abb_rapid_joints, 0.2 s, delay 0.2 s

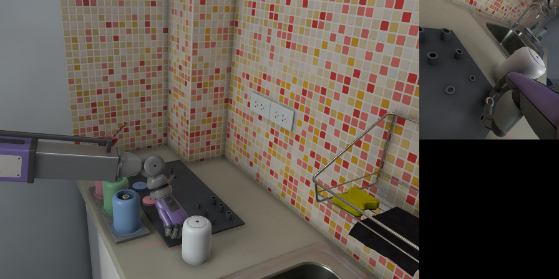R joints 31 80 190 -28 -66 67, 634 -422 5, 0 12 -99, 1 -99 -12, 0, tips 18 33 104, 18 63 104, 7 32 78, -8 29 71, -16 30 61. Torso joints 656. Base. Camera -36 -1105 746, 70 59 -40, 66 -75 5
MoveAbsJ [30.6,79.9,189.8,-28.1,-65.9,67.4], vmax, fine, tool0;
g_MoveTo 0.0;
Set_thumb [17.6,32.8,103.6];
Set_index [18.3,62.7,103.8];
Set_middle [6.9,32.3,77.6];
Set_ring [-8.1,29.0,70.7];
Set_little [-16.2,30.3,61.3];
Set_torso [656.1];
Set_base [0.0,0.0,0.0];

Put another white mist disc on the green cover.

MoveAbsJ [30.0,83.7,180.0,-27.5,-69.9,66.5], vmax, fine, tool0;
Set_thumb [18.3,35.6,102.5];
Set_index [18.4,59.2,102.9];
Set_middle [6.9,32.3,74.6];
Set_ring [-8.1,28.0,66.7];
Set_little [-16.2,31.3,59.3];
Set_base [-0.2,-0.1,0.0];
